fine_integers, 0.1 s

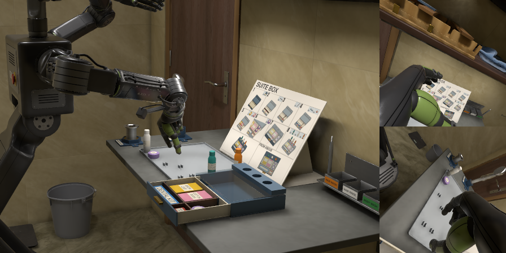R 332 -411 123, 30 -2 -95, 3 100 -1, 35, tips 15 12 124, 15 80 125, 7 44 74, -10 40 66, -21 39 59. L 369 -123 549, 29 -87 -39, -95 -31 -2, 96, tips 15 12 123, 21 -106 124, 4 -106 125, -13 -107 122, -28 -104 102. Camera -328 -1829 598, 44 86 -25, 89 -45 2
33227,-41069,12335,455,28364,-203,3470,1500,1240,12431,1474,8048,12528,655,4372,7378,-981,4018,6633,-2096,3938,5938,36938,-12266,54932,17671,-13064,11889,9600,1502,1195,12310,2112,-10563,12425,399,-10616,12531,-1256,-10692,12153,-2815,-10436,10223

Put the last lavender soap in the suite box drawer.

34115,-35740,12138,373,28330,-70,3502,1517,1273,12431,1476,8067,12529,655,4379,7304,-986,4016,6566,-2136,3950,5893,36932,-12272,54935,17659,-13064,11905,9600,1500,1195,12310,2112,-10563,12425,399,-10616,12531,-1258,-10692,12153,-2816,-10435,10223
